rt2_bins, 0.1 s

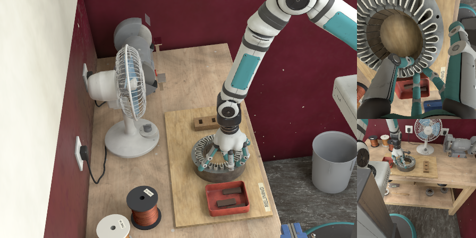R 492 -90 77, -1 1 -100, -43 90 1, 32, tips 0 -23 146, 97 -31 141, 14 20 147, -14 20 147, -100 -32 140. Camera 707 1025 1288, -4 -75 -66, -99 13 -9

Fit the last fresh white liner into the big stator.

0 128 128 128 128 128 128 194 128 128 128 131 127 125 128 128 128 128 128 128 128 128 128
